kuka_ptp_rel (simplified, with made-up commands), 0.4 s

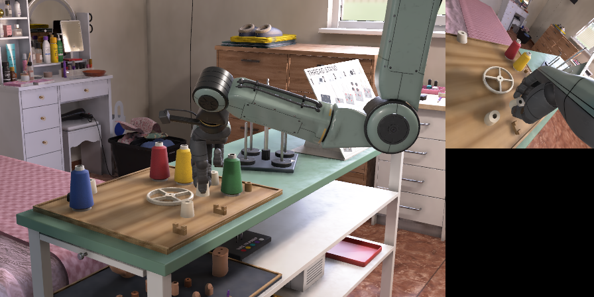R joints -28 -1 108 -37 -97 73, 495 87 69, 1 0 -100, 61 -79 1, 18, tips 20 37 148, 31 73 149, 8 75 150, -14 50 69. Torso joints 752. Base. Camera -245 1083 464, 55 -80 -25, -82 -57 1

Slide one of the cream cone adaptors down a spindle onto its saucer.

PTP_REL {A1 11.32, A2 2.10, A3 6.44, A4 4.28, A5 2.35, A6 -16.36}
GRIP(3.3)
SET_thumb({thumb_x 0.1, thumb_y 1.5, thumb_z -0.2})
SET_index({index_x -0.3, index_y -1.0, index_z 0.3})
SET_middle({middle_x -0.6, middle_y -1.5, middle_z -0.6})
SET_ring({ring_x 0.0, ring_y 1.9, ring_z -0.6})
